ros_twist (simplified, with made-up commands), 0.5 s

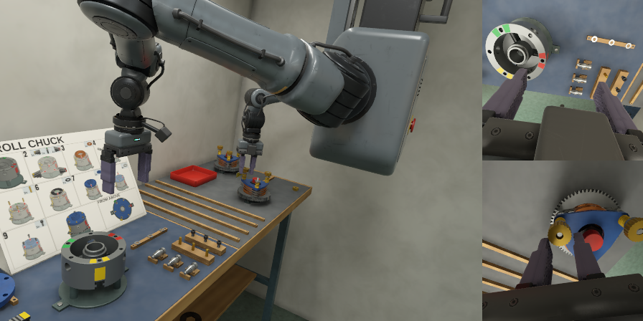R 440 -322 968, 0 0 -100, -78 -63 0, 31. L 447 294 1074, 0 0 -100, 0 -100 0, 94. Base. Camera -107 831 1376, 43 -86 -28, -87 -48 14

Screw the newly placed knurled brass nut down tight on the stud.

right_twist: {linear: {x: 0.047, y: -0.031, z: 0.000}, angular: {x: 0.00, y: 0.00, z: 0.45}}
right_gripper: {position: 0.031}
left_twist: {linear: {x: 0.000, y: 0.000, z: 0.000}, angular: {x: 0.00, y: 0.00, z: 0.00}}
left_gripper: {position: 0.094}
cmd_vel: {linear: {x: 0.000, y: 0.000}, angular: {z: 0.000}}
